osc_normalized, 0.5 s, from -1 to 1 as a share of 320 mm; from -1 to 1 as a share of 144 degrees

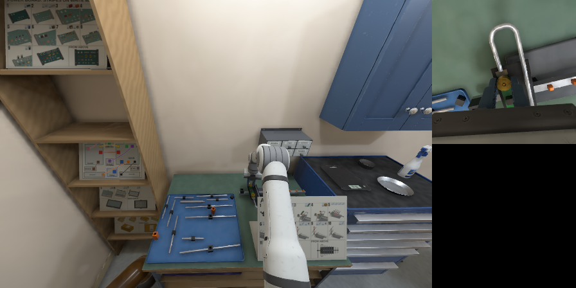R 718 -102 878, 1 0 -100, -19 -98 0, 23. Base. Camera 14 148 1619, 86 -2 -51, -2 -100 0

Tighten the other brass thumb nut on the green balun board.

[0.003, 0.000, 0.000, 0.000, 0.002, -0.425, 0.66, 0.000, 0.000, 0.000]
